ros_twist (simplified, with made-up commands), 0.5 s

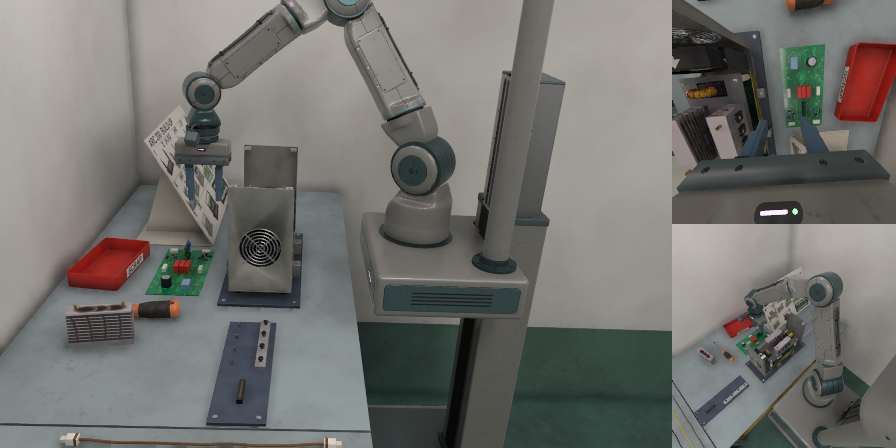R 528 -10 184, -1 0 -100, 100 0 -1, 47. Base. Camera 320 1250 639, -6 -92 -38, -100 4 6

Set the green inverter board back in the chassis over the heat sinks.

twist: {linear: {x: 0.075, y: 0.018, z: -0.129}, angular: {x: 0.00, y: 0.00, z: 0.00}}
gripper: {position: 0.047}
cmd_vel: {linear: {x: 0.000, y: 0.000}, angular: {z: 0.000}}
